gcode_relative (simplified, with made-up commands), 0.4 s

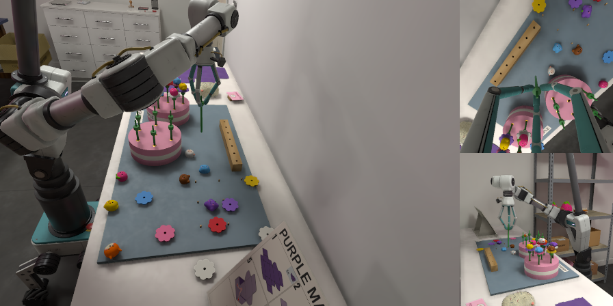R 593 -15 220, 1 0 -100, -98 -17 -1, 14, tips 0 -12 198, 12 7 199, -11 7 199. Base. Camera 505 -844 652, 20 76 -62, 98 -17 11

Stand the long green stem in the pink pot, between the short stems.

G91 G1 X-86.8 Y-3.6 Z11.5 A0.0 B0.0 C0.0 S0.0
